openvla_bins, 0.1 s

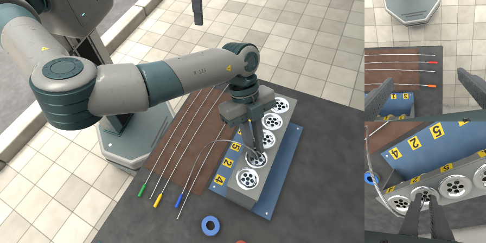R 199 77 628, 30 82 49, 90 -41 13, 16. L 75 -352 707, 12 52 84, 38 -81 45, 128. Camera 755, -12 -52 -84

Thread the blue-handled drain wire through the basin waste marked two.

128 128 128 128 128 128 32 128 128 128 128 128 128 255
